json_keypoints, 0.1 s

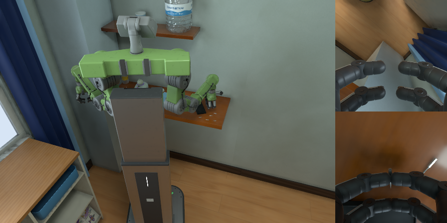R 440 -439 944, 4 0 -100, -98 -19 -4, 0, tips 18 -7 130, 18 7 130, -18 6 130, -18 -6 130. L 368 483 1070, 1 0 -100, -34 94 0, 14, tips 18 15 131, 18 -14 130, -18 -14 130, -18 15 130. Base. Camera -1094 -211 2093, 79 5 -61, 3 -100 -4
{"right": {"points": [435.8, -438.2, 1063.8, 450.3, -436.7, 944.3, 430.7, -440.6, 943.5], "thumb": [18.4, -7.2, 130.3], "index": [18.4, 6.7, 130.5], "middle": [-18.4, 6.0, 129.6], "ring": [-18.4, -5.7, 129.8]}, "left": {"points": [367.5, 483.1, 1189.9, 362.6, 499.1, 1069.8, 374.1, 467.2, 1069.9], "thumb": [18.4, 15.4, 130.7], "index": [18.4, -14.5, 130.2], "middle": [-18.4, -14.5, 130.2], "ring": [-18.4, 14.5, 130.2]}, "base": [0.0, 0.0, 0.000]}

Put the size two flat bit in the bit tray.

{"right": {"points": [452.2, -408.2, 1082.9, 473.6, -411.4, 964.4, 453.8, -408.1, 962.4], "thumb": [18.4, -2.5, 127.9], "index": [18.4, -1.4, 126.0], "middle": [-18.4, -0.8, 126.1], "ring": [-18.4, 1.2, 125.6]}, "left": {"points": [367.0, 483.8, 1189.7, 362.1, 499.7, 1069.6, 373.7, 467.7, 1069.8], "thumb": [18.4, 15.7, 130.0], "index": [18.4, -14.7, 130.3], "middle": [-18.4, -14.7, 130.3], "ring": [-18.4, 14.8, 130.3]}, "base": [0.0, -0.1, 0.000]}
